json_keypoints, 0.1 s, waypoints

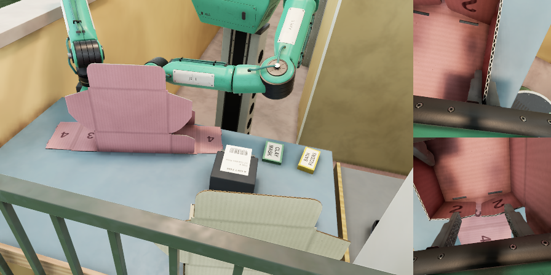R 659 -182 866, 2 0 -100, 87 49 2, 71. L 540 -139 802, 19 -36 -91, -88 -48 0, 3. Base. Camera 1261 471 1461, -71 -32 -62, -45 89 6
{"right": {"points": [657.2, -181.9, 986.4, 619.8, -204.6, 865.7, 699.1, -159.5, 867.1]}, "left": {"points": [516.7, -95.5, 912.0, 529.8, -144.1, 802.5, 549.7, -133.3, 802.4]}, "base": [0.0, 0.0, 0.000]}

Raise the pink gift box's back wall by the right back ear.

{"right": {"points": [656.8, -184.3, 972.3, 616.7, -207.8, 852.5, 696.9, -162.7, 852.1]}, "left": {"points": [516.8, -95.1, 894.5, 532.1, -142.8, 785.0, 549.4, -132.9, 784.9]}, "base": [-0.2, 0.0, 0.000]}
